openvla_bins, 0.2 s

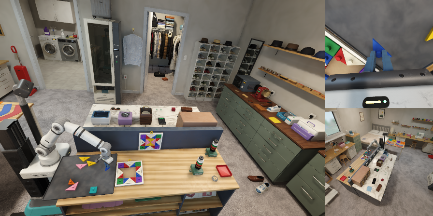R -480 506 1297, -13 85 52, -85 -37 39, 14. Base. Camera 1255, 13 -84 -53

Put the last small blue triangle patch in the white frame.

160 128 136 133 90 104 1 128 128 128
